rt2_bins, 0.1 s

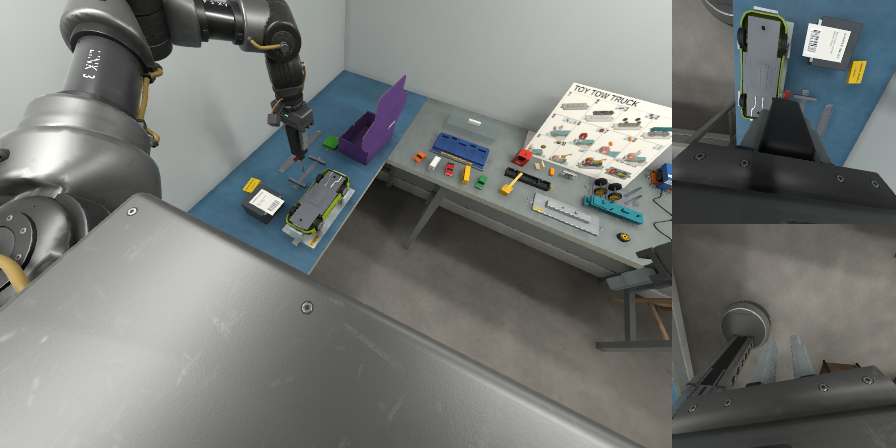R 430 -381 1219, 0 0 -100, 34 -94 0, 20. L 557 388 1132, 0 0 -100, 15 99 0, 42. Base. Camera 110 30 1616, 44 22 -87, 45 -89 0

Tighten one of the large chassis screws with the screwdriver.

0 128 128 128 128 128 128 209 130 126 135 128 128 128 181 128 128 128
